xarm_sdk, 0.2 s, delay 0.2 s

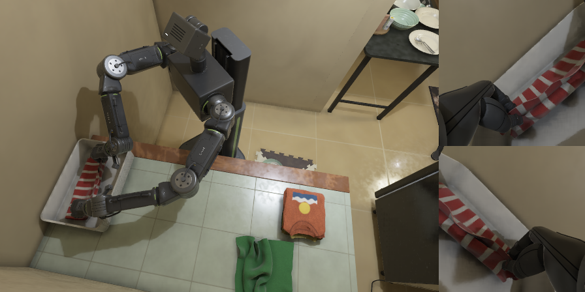R 584 18 921, 19 -14 -97, 78 -57 24, 0, tips 14 32 104, 18 43 106, 2 43 104, -10 38 102, -23 40 92. L 714 182 921, 19 -15 -97, -75 61 -24, 0, tips 15 -30 105, 18 -42 105, 4 -40 105, -11 -38 102, -23 -40 92. Base. Camera 406 658 1909, -27 -38 -89, -83 55 2
right.set_servo_cartesian([584.3, 18.5, 920.8, 166.2, 0.1, 53.8])
right.set_gripper_position(0)
right.move_thumb(13.7, 32.1, 104.5)
right.move_index(17.6, 43.4, 105.9)
right.move_middle(2.3, 43.1, 104.4)
right.move_ring(-10.4, 38.0, 102.0)
right.move_little(-23.5, 39.8, 92.0)
left.set_servo_cartesian([713.5, 182.0, 920.6, -166.2, 0.1, -129.2])
left.set_gripper_position(0)
left.move_thumb(15.0, -30.1, 105.0)
left.move_index(18.0, -41.8, 105.4)
left.move_middle(3.9, -39.7, 104.8)
left.move_ring(-10.7, -38.3, 102.0)
left.move_little(-23.3, -39.9, 92.1)
base.move(0.0, 0.0, 0.0)

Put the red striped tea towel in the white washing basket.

right.set_servo_cartesian([578.1, 24.1, 911.7, 167.4, -0.2, 53.8])
right.move_thumb(17.9, 67.7, 83.5)
right.move_index(15.5, 21.1, 94.5)
right.move_middle(3.9, 34.9, 100.3)
right.move_ring(-10.2, 38.6, 102.4)
left.set_servo_cartesian([707.7, 187.6, 912.4, -167.3, -0.2, -129.6])
left.move_thumb(17.7, -67.7, 83.1)
left.move_index(14.8, -19.7, 93.0)
left.move_middle(4.5, -31.5, 99.9)
left.move_ring(-10.6, -38.4, 101.7)
left.move_little(-23.2, -39.8, 92.1)
